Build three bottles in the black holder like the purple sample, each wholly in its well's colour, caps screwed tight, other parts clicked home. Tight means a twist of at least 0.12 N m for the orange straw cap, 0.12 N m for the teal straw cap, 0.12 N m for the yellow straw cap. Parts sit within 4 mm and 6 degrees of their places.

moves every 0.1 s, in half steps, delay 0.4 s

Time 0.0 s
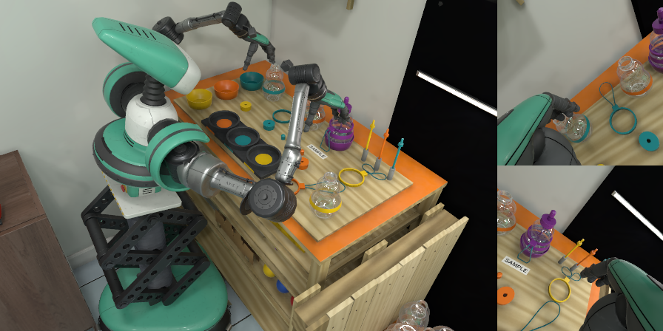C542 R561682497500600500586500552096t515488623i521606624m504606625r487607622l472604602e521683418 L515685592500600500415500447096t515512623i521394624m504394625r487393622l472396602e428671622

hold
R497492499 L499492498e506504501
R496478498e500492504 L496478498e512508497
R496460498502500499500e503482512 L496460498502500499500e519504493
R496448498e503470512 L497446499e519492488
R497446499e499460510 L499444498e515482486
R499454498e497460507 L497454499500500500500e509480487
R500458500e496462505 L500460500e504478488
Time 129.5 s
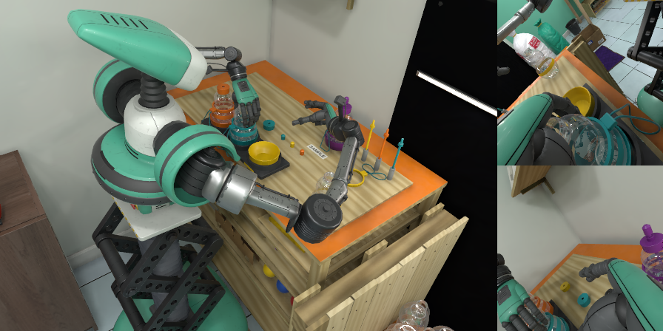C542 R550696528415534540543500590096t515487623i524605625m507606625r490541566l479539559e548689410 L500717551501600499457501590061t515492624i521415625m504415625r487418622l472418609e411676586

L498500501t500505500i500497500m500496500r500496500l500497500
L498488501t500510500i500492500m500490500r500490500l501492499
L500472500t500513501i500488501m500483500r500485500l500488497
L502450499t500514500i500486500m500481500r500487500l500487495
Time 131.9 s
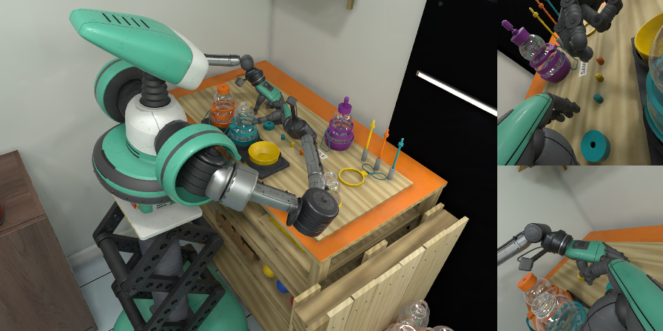C542 R517708544415534539542500591096t515487623i524605625m507606625r490541566l479539559e547693419 L526734579500600500409500541096t515511623i521396625m504395625r487395622l472397603e422680585

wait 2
Lr500502500
Li501499500m501500500r500521500l500508504
Lt500501500i502499500m502499500r501549486l503537505
Li502499500r503559457l507560485
Lt500501500m501499500r503538448l506550459
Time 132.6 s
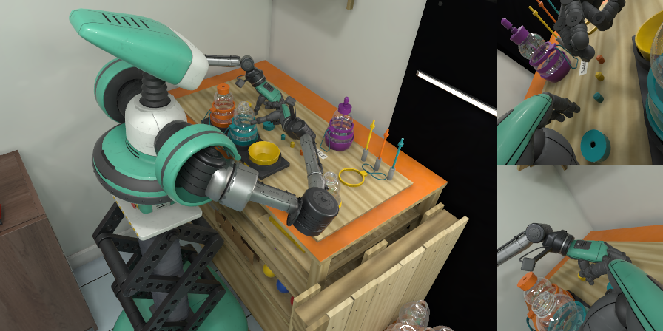C542 R517708544415535539542500591096t515487623i524605625m507606625r490541566l479539559e548693419 L526734579500600500409500541096t515511623i521396625m504395625r487395622l472397603e422680585

Li501499500r501513465l504523457
Lr500501488l500503474
Lr500500498l500499490
L498502501t500498501i500505501m500503500r500499497l500499496
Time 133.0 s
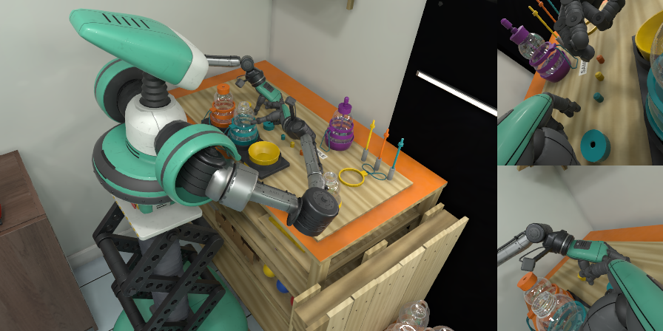C542 R517708544415535539542501591096t515487623i524605625m507606625r490541566l479539559e548693419 L526734579500600500409500541096t515512623i522395625m505395625r488435614l474424609e422680585

L497516499t500496501i500508501m500505500
L497530499i500507501m500505500
L499536498t500493501i500505500m500505500r500500499
L500532500t499494500i500505500m500505500
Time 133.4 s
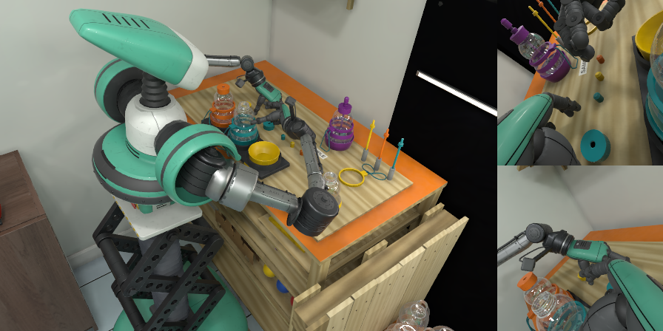C542 R517708544415535539542501591096t515487623i524605625m507606625r490541566l479539559e548693419 L526734579500600500409500541096t515512623i524394624m506394625r490460569l478461562e422680585

L502526499t499495500i500504500m500505500
L500520500t500496500i500504500m500505500
Lt500495500i500504500m500505500
L500502500t500495500i500504500m500505500
